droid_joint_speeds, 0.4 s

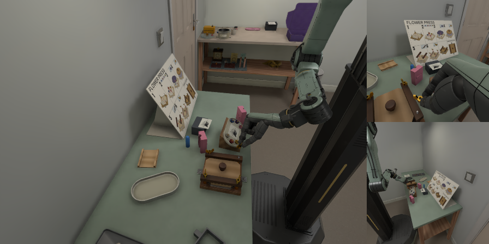R joints -89 -26 118 -50 -98 140, 275 203 124, 41 36 -84, 71 -70 5, 0, tips 20 44 149, 22 61 150, 8 54 75, -13 52 67. Torso joints 797. Base. Camera 299 803 677, 27 -73 -62, -95 -31 -4

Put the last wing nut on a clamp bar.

[-0.11, 0.00, -0.07, 0.00, 0.01, 0.06, 1.00, 0.000, 0.000, 0.000, 0.000, 0.000, 0.000, 0.000, 0.000, 0.000, 0.000, 0.000, 0.000, 0.000, 0.000, 0.000, 0.000]
